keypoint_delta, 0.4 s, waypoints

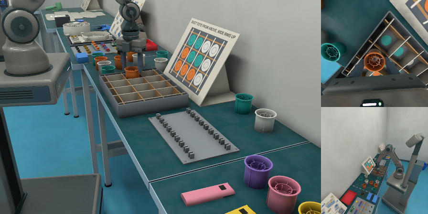R -117 395 1208, 0 100 0, 92 0 -40, 61. Base. Camera 1236, 0 43 90, 100 1 0

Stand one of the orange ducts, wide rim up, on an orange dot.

R500520500510500496490500504 B500500500
